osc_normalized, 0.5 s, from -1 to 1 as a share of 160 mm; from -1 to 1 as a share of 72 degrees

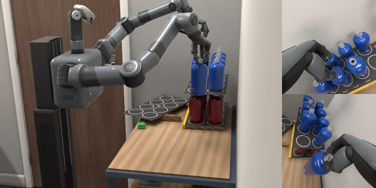R 634 71 417, -1 0 -100, 58 82 -1, 16, tips 16 30 123, 25 62 125, 6 64 124, -14 42 56. L 601 413 476, 0 0 -100, -100 -1 0, 40, tips 17 -19 123, 26 -75 125, 6 -75 125, -13 -40 67. Base. Camera 760 -1728 803, -22 93 -29, 98 22 -3

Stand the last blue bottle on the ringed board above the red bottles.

[-0.123, 0.815, -0.046, 0.004, -0.003, -0.110, 0.97, 0.010, 0.001, 0.004, 0.000, -0.001, -0.006, 0.000, 0.000, 0.000, 0.000, 0.000, 0.000, 0.000, 0.000, 0.000, 0.000, 0.000, 0.000, 0.17, 0.000, 0.000, 0.000, 0.000, 0.000, 0.000, 0.000, 0.000, 0.000, 0.000, 0.000, 0.000, 0.000, 0.000, 0.000]
